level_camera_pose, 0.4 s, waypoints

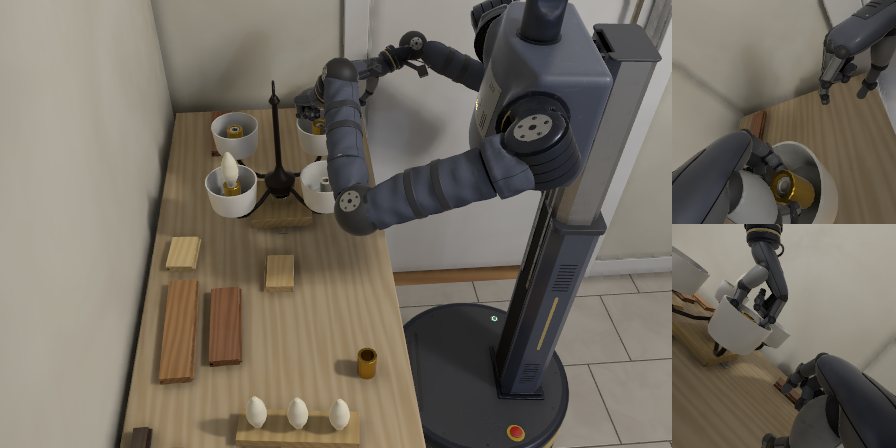R 32 932 1417, -48 85 -23, -77 -53 -36, 32, tips 15 14 124, 15 79 126, 6 44 74, -10 40 66, -21 39 60. L -34 897 1264, 0 100 0, 54 0 -84, 17, tips 13 -25 124, 15 -69 125, 6 -45 69, -10 -42 61, -22 -41 56. Base. Camera 1894, 0 69 72, 100 0 0
R508733604452585477423447464032t500500500i500500500m500500500r500500500l500500500 L492724566500600500554500416017t500500500i500500500m500500500r500500500l500500500 B500500500

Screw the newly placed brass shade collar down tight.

L492724566500600500554500416001t496477495i504521494m500500499r500500499
